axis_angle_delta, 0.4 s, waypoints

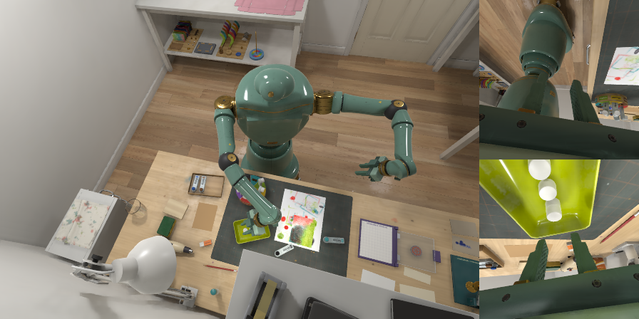R 673 -168 842, 11 -59 -80, 98 19 -1, 34. L 429 393 935, -36 -45 -82, 79 -61 0, 34. Base. Camera 928 -88 2060, -46 -7 -89, 1 100 -9

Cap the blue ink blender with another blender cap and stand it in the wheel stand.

right position: 0.0 -0.1 -4.3; rotation: 0.27 -0.96 0.00 0.7
left position: 0.0 0.0 0.0
base: 0.0 0.0 0.0
